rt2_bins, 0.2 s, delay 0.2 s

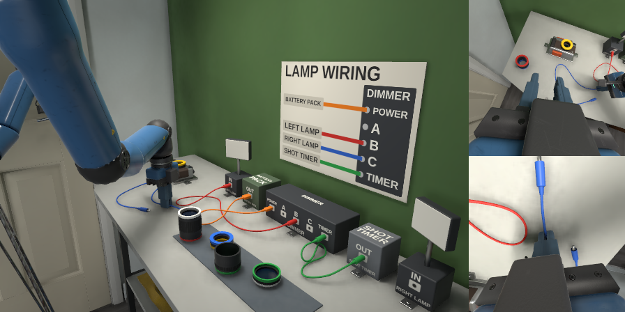R 498 11 18, 0 -4 -100, -99 -12 1, 3. L 483 317 276, 70 -14 -70, -20 -98 0, 30. Base. Camera -127 -714 448, 77 57 -29, 59 -81 -2

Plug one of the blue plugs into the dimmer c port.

0 128 128 128 128 128 128 212 128 128 128 128 128 128 173 128 128 128
